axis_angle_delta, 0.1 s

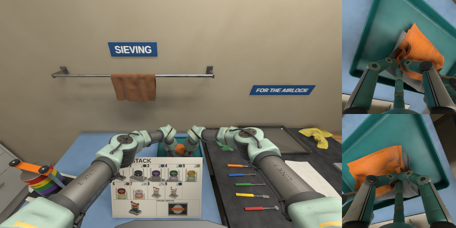R 651 -120 847, 27 5 -96, -84 -48 -26, 3, tips 0 -11 144, 8 2 143, -8 5 144. L 654 1 850, 27 -7 -96, 81 -53 27, 2, tips 0 10 144, 7 -4 143, -8 -4 143. Base. Head 0 36. Camera 116 -1 1551, 81 0 -59, 0 -100 0

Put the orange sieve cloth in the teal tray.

right position: -0.5 0.1 -0.3; rotation: 0.02 1.00 0.00 2.1; gripper: 0.0; thumb: 0.0 1.2 -0.6; index: -1.5 -0.6 -0.9; middle: 1.5 -0.9 -1.0
left position: -0.4 0.0 -0.3; rotation: 0.01 1.00 0.00 2.1; gripper: 0.0; thumb: 0.0 -1.1 -0.6; index: -1.4 0.8 -0.9; middle: 1.5 0.8 -0.9
base: 0.0 0.0 0.0
head: 0.0 -0.1
